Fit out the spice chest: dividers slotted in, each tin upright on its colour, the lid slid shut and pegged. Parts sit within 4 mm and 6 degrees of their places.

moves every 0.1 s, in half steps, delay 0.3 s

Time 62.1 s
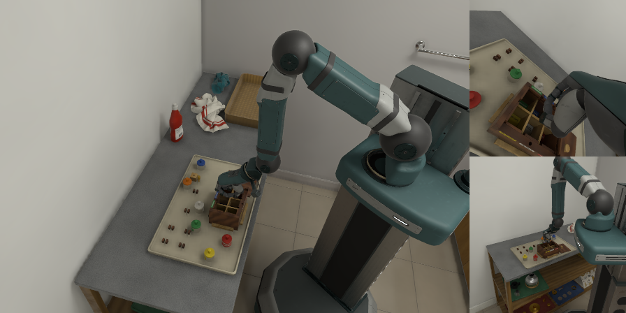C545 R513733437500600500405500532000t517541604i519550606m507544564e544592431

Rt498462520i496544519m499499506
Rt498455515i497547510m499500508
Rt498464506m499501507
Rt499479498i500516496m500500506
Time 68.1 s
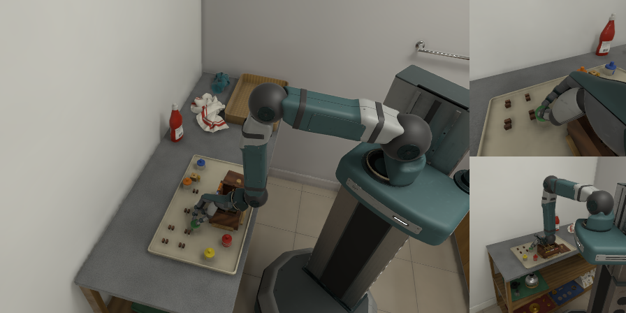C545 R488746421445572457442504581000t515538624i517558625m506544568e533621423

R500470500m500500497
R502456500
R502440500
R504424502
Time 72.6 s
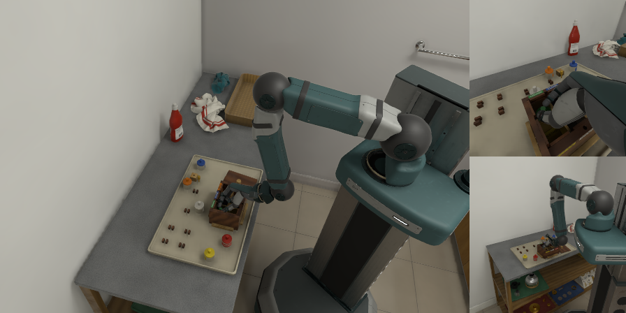C545 R509743433439571465454504589004t515534624i515562625m506544568e536621434

R510466503500502500500t499497500
R508452507t499498500
R501452512500502500500t499500500m500500502
R490466527502506500500t500501500
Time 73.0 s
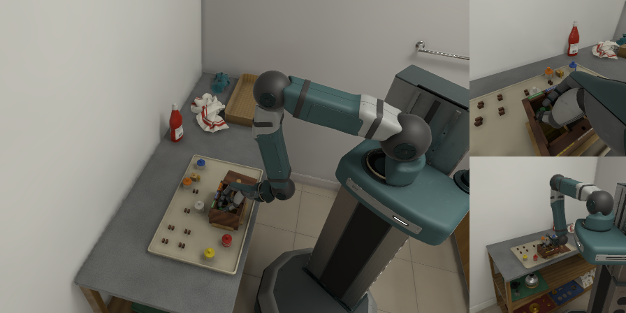C545 R510740433439571466454504589006t515532624i515562625m506544570e536620434

R480484549502508498500m500500502
R472496580504512498500m500500502
R464500604504516498500m500500502
R459500617504516496500
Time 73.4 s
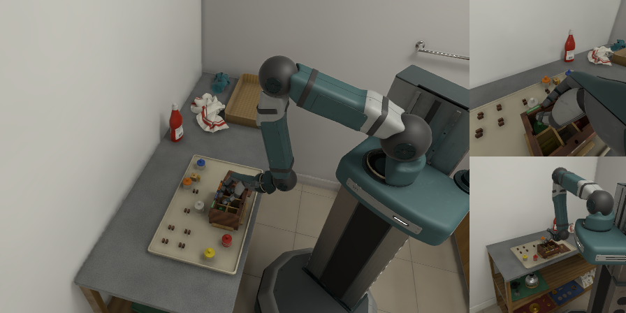C545 R509732437438572468457503590007t515531624i515562625m507544571e538610436

R457498625506516496500m500500502
R457498629506514496500
R459498627504514494500
R463498622504512494500
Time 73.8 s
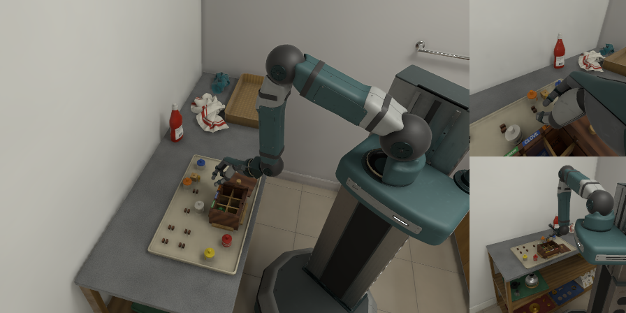C545 R501732459437574477467501594006t515531624i515562625m507544573e543607445

R466498610506510496500
R476504584
R484512559502504498500
R494526532
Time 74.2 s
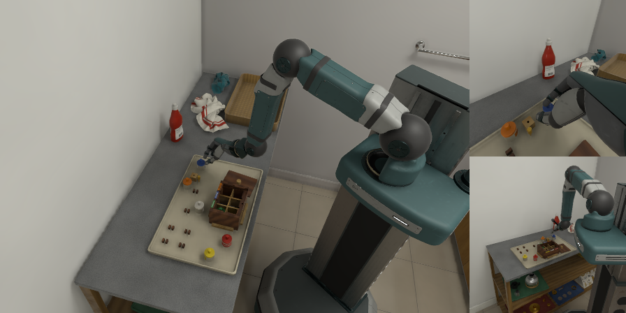C545 R492732485437576485475499597006t515531624i515562625m507544574e549608454

R499534514
R504526504
hold
hold
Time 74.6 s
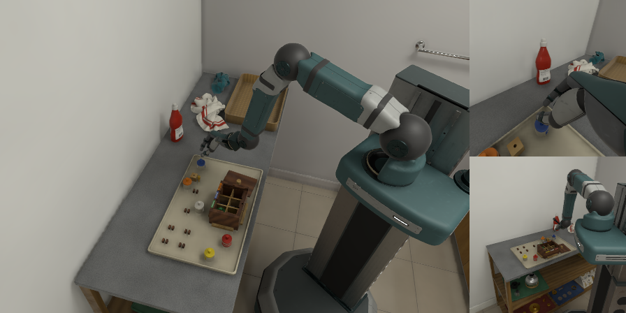C545 R488736495438578488478498597006t515531624i515562625m507544574e550613458

R500498500500500500500
R500500500t500497500i500504500
R498510500
R496520500
R496528498
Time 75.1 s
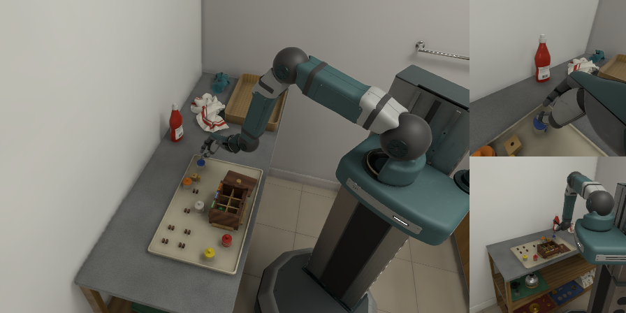C545 R489738495438577488478498598006t515531624i515562625m507544574e550616459

R496530498
R498524500
R500518500
R500508500502500500500
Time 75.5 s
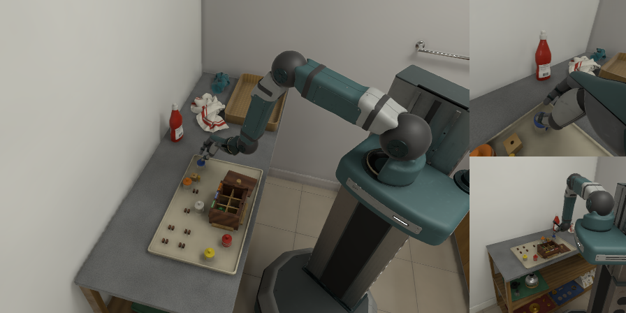C545 R488742495438577488478498597011t515529624i515565625m507544575e549619459

R500502500
hold
hold
R500500500t501506500i500497500
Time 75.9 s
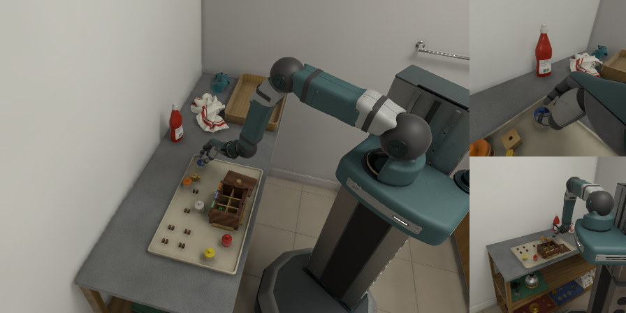C545 R488746495438577488478497597011t515528624i515565625m507544575e549623459

hold
Rt500506500i500497500
Rt500505500i500496500
Rt500504500
R500500500500500500500t500505500i500496500
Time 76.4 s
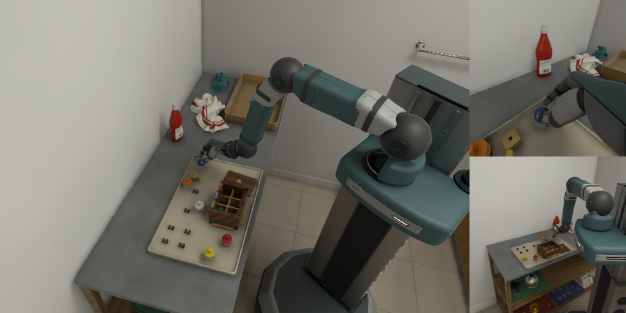C545 R487746495438577488477497597005t515533624i516563625m507544575e549623459

Rt500505500i501496500
Rt500502499i500499500
Rt500505497i501495498m500500498
Rt500510496i501491496m500500497
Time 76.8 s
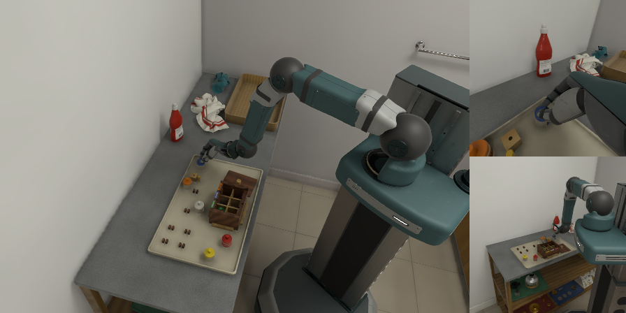C545 R487746495438577488477497597000t515537625i516560625m507544575e549623459

Rt501511496i502489496
Rm500500497
Rm500500497
R500500500m500500497
